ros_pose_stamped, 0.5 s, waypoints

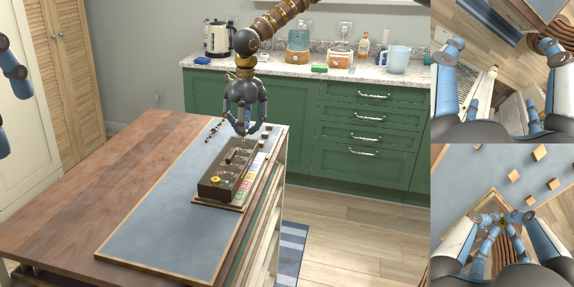R 565 -315 122, 0 0 -100, -97 -25 0, 20, tips 0 -19 179, 20 -1 179, 1 20 179, -20 0 178. L 522 552 511, 0 0 -100, 0 -100 0, 195, tips 0 110 179, 110 0 179, 0 -110 179, -110 0 179. Base. Camera 92 719 664, 44 -77 -46, -87 -48 -2
right_pose: {position: {x: 0.5647, y: -0.3150, z: 0.1219}, orientation: {x: 0.790, y: -0.613, z: -0.001, w: 0.002}}
right_gripper: {position: 0.0201}
right_thumb: {thumb_x: 0.0000, thumb_y: -0.0194, thumb_z: 0.1792}
right_index: {index_x: 0.0199, index_y: -0.0008, index_z: 0.1788}
right_middle: {middle_x: 0.0007, middle_y: 0.0203, middle_z: 0.1791}
right_ring: {ring_x: -0.0205, ring_y: 0.0003, ring_z: 0.1780}
left_pose: {position: {x: 0.5221, y: 0.5520, z: 0.5108}, orientation: {x: -1.000, y: 0.000, z: 0.001, w: 0.001}}
left_gripper: {position: 0.1954}
left_thumb: {thumb_x: 0.0000, thumb_y: 0.1097, thumb_z: 0.1788}
left_index: {index_x: 0.1098, index_y: 0.0000, index_z: 0.1788}
left_middle: {middle_x: 0.0000, middle_y: -0.1098, middle_z: 0.1788}
left_ring: {ring_x: -0.1098, ring_y: 0.0000, ring_z: 0.1788}
base: {forward: 0.0000, left: 0.0000, turn_left: 0.000}

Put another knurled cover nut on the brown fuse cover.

right_pose: {position: {x: 0.5658, y: -0.3123, z: 0.1219}, orientation: {x: 0.787, y: -0.616, z: 0.000, w: 0.004}}
right_gripper: {position: 0.0059}
right_thumb: {thumb_x: 0.0000, thumb_y: -0.0144, thumb_z: 0.1762}
right_index: {index_x: 0.0149, index_y: 0.0002, index_z: 0.1758}
right_middle: {middle_x: 0.0017, middle_y: 0.0133, middle_z: 0.1751}
right_ring: {ring_x: -0.0175, ring_y: -0.0007, ring_z: 0.1761}
left_pose: {position: {x: 0.5219, y: 0.5518, z: 0.5109}, orientation: {x: -1.000, y: 0.000, z: 0.001, w: 0.001}}
base: {forward: 0.0002, left: 0.0004, turn_left: 0.000}
